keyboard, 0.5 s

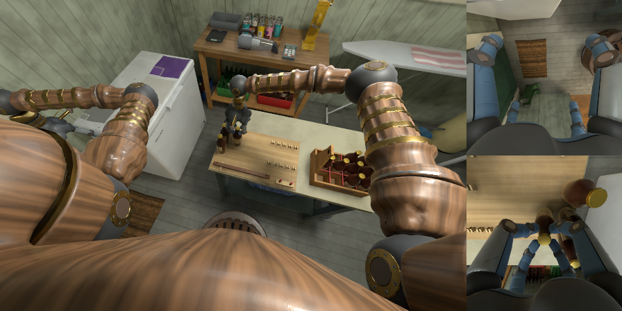R 26 717 542, 0 100 -1, -49 1 87, 35, tips 0 -28 179, 27 0 179, 0 27 179, -27 0 179. L -737 648 379, 0 100 -1, 90 0 44, 195, tips 0 110 179, 110 0 179, 0 -110 179, -110 0 179. Base. Camera 883, 0 89 46, 100 0 0

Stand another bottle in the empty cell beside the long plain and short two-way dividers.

R> f3 x26 thumb 0 9 0 index -9 0 0 middle 0 -4 0 ring 8 0 0
